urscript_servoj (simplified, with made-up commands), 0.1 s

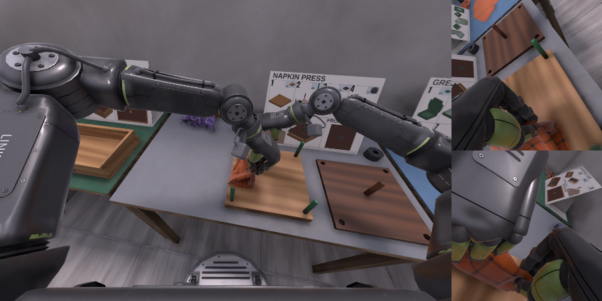R joints 81 53 -75 104 106 -57 -27, 471 -119 127, 3 14 -99, 29 95 15, 0, tips 16 31 124, 20 46 124, 4 46 125, -13 47 122, -27 48 109. L joints 110 12 -104 103 111 -48 -11, 361 -94 128, 3 14 -99, 7 99 14, 0, tips 14 -36 125, 21 -50 126, 4 -51 126, -13 -47 121, -28 -49 109. Torso joints 331. Base. Head 0 48. Camera 101 -1 502, 67 0 -74, 0 -100 0
right: servoj([1.4103, 0.9169, -1.3154, 1.8147, 1.8462, -0.9953, -0.4715])
right: rq_move(255)
right: set_thumb([0.016, 0.031, 0.124])
right: set_index([0.020, 0.046, 0.124])
right: set_middle([0.004, 0.046, 0.125])
right: set_ring([-0.013, 0.047, 0.122])
right: set_little([-0.027, 0.048, 0.109])
left: servoj([1.9180, 0.2121, -1.8091, 1.7893, 1.9458, -0.8450, -0.1842])
left: rq_move(255)
left: set_thumb([0.014, -0.036, 0.125])
left: set_index([0.021, -0.050, 0.126])
left: set_middle([0.004, -0.051, 0.126])
left: set_ring([-0.013, -0.047, 0.121])
left: set_little([-0.028, -0.049, 0.109])
set_torso([0.331])
set_base([0.000, 0.000, 0.0000])
set_head([0.0017, 0.8361])

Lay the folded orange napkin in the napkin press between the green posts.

right: servoj([1.3115, 1.0217, -1.2891, 1.8164, 1.9201, -0.9607, -0.6288])
right: set_thumb([0.016, 0.038, 0.122])
right: set_index([0.020, 0.041, 0.122])
right: set_middle([0.004, 0.045, 0.123])
right: set_ring([-0.013, 0.048, 0.122])
left: servoj([1.8936, 0.0697, -1.8451, 1.7057, 1.9002, -0.8207, -0.1213])
left: set_thumb([0.016, -0.052, 0.120])
left: set_index([0.020, -0.043, 0.123])
left: set_middle([0.004, -0.046, 0.124])
